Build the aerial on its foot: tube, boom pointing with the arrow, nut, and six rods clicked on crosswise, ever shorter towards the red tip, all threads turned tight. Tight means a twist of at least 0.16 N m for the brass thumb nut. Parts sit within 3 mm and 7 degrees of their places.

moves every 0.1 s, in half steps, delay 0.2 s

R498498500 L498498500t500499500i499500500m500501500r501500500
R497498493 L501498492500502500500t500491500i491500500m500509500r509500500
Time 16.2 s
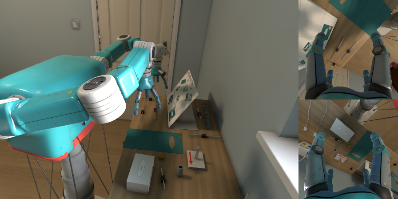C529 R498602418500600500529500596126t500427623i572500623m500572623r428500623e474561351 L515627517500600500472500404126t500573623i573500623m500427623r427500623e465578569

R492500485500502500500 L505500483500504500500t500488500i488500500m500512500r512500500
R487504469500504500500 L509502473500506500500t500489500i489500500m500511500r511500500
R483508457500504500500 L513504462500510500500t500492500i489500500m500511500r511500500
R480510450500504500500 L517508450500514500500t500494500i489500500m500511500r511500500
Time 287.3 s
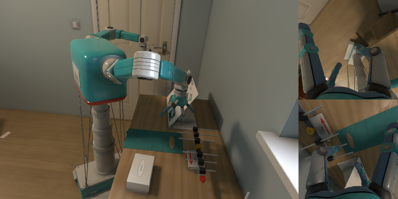C529 R544643461500600500469500595053t500466623i596500608m500533623r404500609e500560412 L493643660500600500600500501054t500534623i596500609m500466623r405500610e422583674

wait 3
Rt500494502i497500503m500506502r503500502
Rt500482503i490500508m500518503r510500507
Rt500472502i482500512m500531501r518500511
Rt500470499i480500512m500533498r519500511
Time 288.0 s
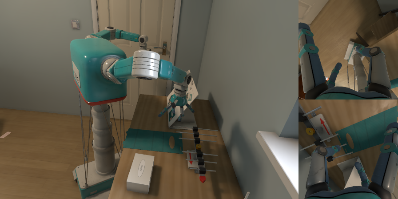C529 R544643461500600500469500595056t500465624i596500609m500534623r405500610e500560412 L493643660500600500600500501054t500534623i596500609m500466623r405500610e422583674

Ri485500508r514500508
Rt500488497
hold
hold
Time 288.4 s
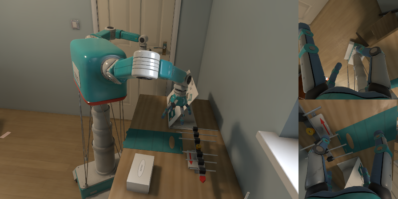C529 R544643461500600500469500595122t500433625i577500621m500568624r424500621e500560412 L493643660500600500600500501054t500534623i596500609m500466623r405500610e422583674

R508502491500498500500t500504500i495500500m500496500r505500500
R520508479500496500500t500513500i487500500m500488500r512500500
R535520463500490500500m500488500r512500500
R549530449500482500500t500509500i489500500m500489500r511500500
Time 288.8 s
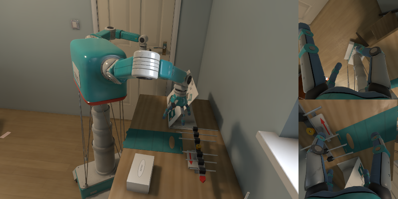C529 R545643460500600500469500595126t500429623i572500623m500571623r428500623e500560412 L493643660500600500600500501054t500534623i596500609m500466623r405500610e422583674

R563536440500472498500t500506500i489500500m500489500r511500500
R571542431500468498500t500505500i489500500m500489500r511500500
R566542432500468500500t500505500i489500500m500489500r511500500
R556538443500472500500t500505500i489500500m500489500r511500500
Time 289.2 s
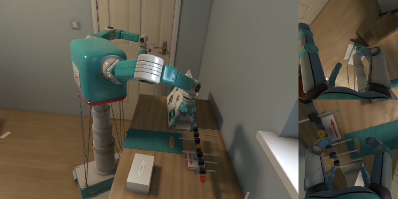C529 R556649450500600500456500590101t500442624i557500623m500556624r443500623e503564412 L493643660500600500600500501054t500534623i596500609m500466623r405500610e422583674

R544532453500480498500t500507500i488500500m500489500r511500500
R535526463500488498500t500508500i488500500m500489500r512500500
R522520477t500509500i488500500m500488500r512500500
R510516489t500508500i488500500m500488500r512500500
